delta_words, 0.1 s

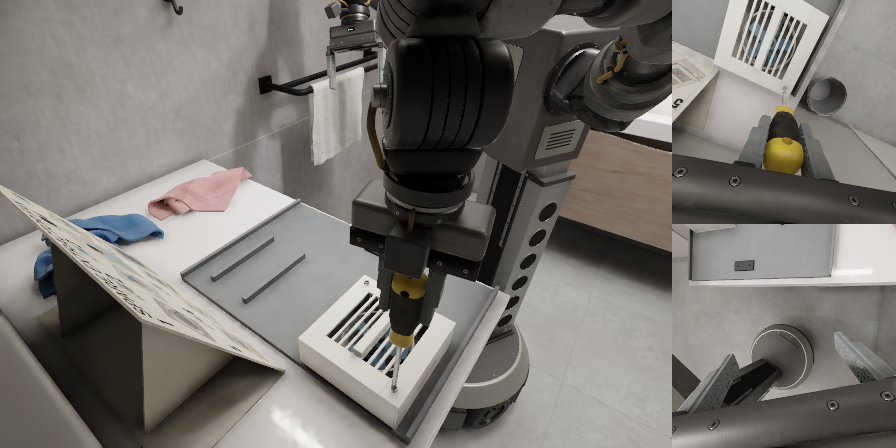R 48 254 918, 4 90 -43, -92 20 35, 110. L 72 290 264, 0 100 0, 90 0 -44, 31. Base. Camera 527, 0 59 81, 100 0 0

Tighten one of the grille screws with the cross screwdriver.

R right 0 L right 0 tipaway 0 close 10 B500500500
